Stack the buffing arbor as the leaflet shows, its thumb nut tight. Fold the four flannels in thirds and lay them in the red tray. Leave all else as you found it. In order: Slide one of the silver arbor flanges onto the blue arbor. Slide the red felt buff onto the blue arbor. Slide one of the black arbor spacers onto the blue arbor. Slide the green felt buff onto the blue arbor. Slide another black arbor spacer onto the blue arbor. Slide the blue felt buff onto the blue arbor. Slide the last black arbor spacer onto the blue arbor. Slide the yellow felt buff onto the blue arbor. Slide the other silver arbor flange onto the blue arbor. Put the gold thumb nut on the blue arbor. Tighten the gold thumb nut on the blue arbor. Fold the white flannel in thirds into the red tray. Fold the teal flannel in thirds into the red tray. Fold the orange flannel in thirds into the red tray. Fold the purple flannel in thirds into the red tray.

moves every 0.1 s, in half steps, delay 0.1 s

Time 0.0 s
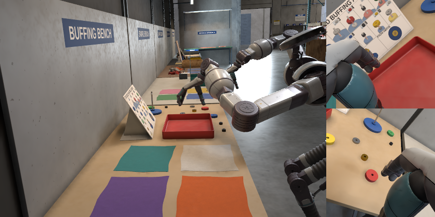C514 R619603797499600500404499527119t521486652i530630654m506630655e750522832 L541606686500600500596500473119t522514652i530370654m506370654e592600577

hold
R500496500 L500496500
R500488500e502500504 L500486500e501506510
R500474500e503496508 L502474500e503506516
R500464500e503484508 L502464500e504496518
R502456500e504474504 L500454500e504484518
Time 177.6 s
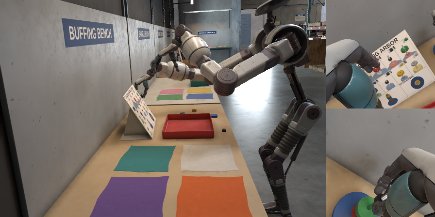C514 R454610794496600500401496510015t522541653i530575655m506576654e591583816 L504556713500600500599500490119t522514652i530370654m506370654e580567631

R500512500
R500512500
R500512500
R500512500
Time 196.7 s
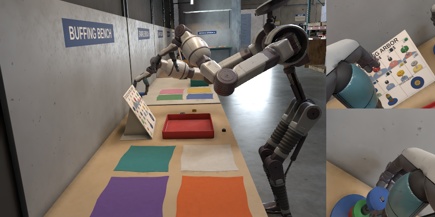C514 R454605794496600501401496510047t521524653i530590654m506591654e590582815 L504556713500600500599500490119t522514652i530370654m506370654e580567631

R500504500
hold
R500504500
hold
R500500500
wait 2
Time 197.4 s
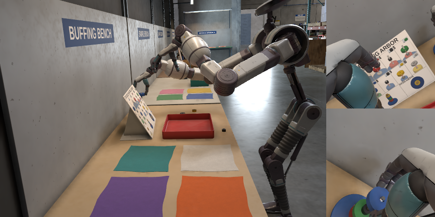C514 R454605794496600501401496510047t521524653i530590655m506591654e590582815 L504556713500600500599500490119t522514652i530370654m506370654e580568631

hold
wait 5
R500502500500492500500
R500502500500478500500
R498500500500472500500
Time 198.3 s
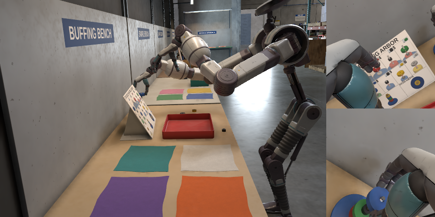C514 R454605794496600501400496506047t521524653i530590655m506591654e590582815 L504556713500600500599500490119t522514652i530370654m506370654e580568631

R498498500498472500500
R500500500498478500500
R500500500500484500500
R500502500500494500500
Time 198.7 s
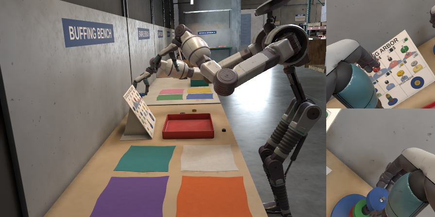C514 R454606794496600500401496488046t521523653i530590655m506590654e590580817 L504556713500600500599500490119t522514652i530370654m506370654e580567631

R502502498500502500500
R502502498500512500500
R500502500500520500500
R500502500500526500500
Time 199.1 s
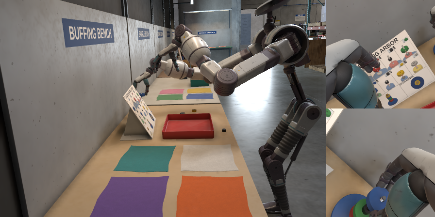C514 R454606794496600500400496491046t521523653i530590655m506590654e590581816 L504556713500600500599500490119t522514652i530370654m506370654e580567631

R500500500500530500500
R498500502500534500500
R498502502502534500500
R500502500502532500500
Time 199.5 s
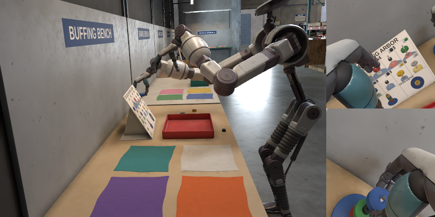C514 R454606794497600500401497514046t521523653i530590655m506590654e590582813 L504556713500600500599500490119t522514652i530370654m506370654e580567631

R500502500502528500500
R500502502500522500500
R500502502500514500500
hold
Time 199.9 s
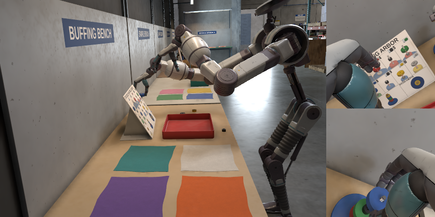C514 R454606794497600501405497531046t521523653i530590655m506590654e589583810 L504556713500600500599500490119t522514652i530370654m506370654e580567631

R502502500502498500500
R502502500502488500500
R502502500500480500500
R502502500500474500500
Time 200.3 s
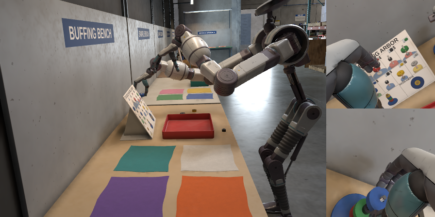C514 R454607794497600501405496530046t521524653i530590655m506590654e590583811 L504556713500600500599500490119t522514652i530370654m506370654e580567631

R502502500500470500500
R500500500500474500500
R500500500
R500500500
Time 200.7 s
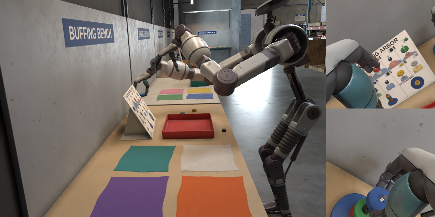C514 R454607794496600501401496510046t521523653i530590655m506590654e591583814 L504556713500600500599500490119t522514652i530370654m506370654e580568631

hold
hold
R500502500
R500508500
R500512500
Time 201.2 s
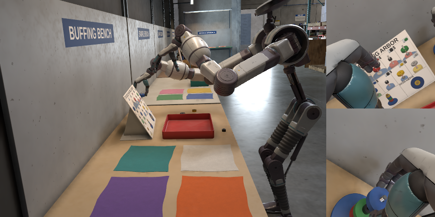C514 R454607794496600501401496510046t521523653i530590655m506590654e591583814 L504556713500600500599500490119t522514652i530370654m506370654e580567631

R500514498
R500512498
R500512500
R500512500
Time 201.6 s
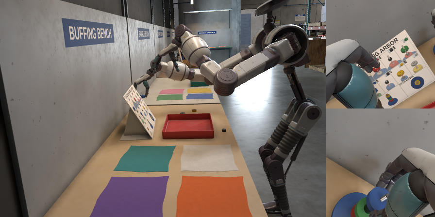C514 R454610794496600501401496510046t521524653i530590655m506590654e591584814 L504556713500600500599500490119t522514652i530370654m506370654e580567631

R500512500
R500512500
R500512500
R500512500
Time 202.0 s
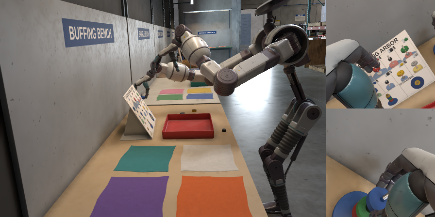C514 R454612794496600501401496510046t521524653i530590655m506590654e592585813 L504556713500600500599500490119t522514652i530370654m506370654e580567631

R500512500t502515498i499491498
R500512500
R500512500
R500512500
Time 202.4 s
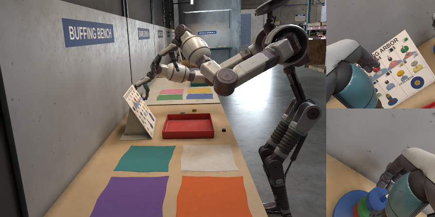C514 R454615794496600501401496510046t522524653i529590655m506590654e592586813 L504556713500600500599500490119t522514652i530370654m506370654e580567631

R502512500
R500512500
R500512500
R500512500
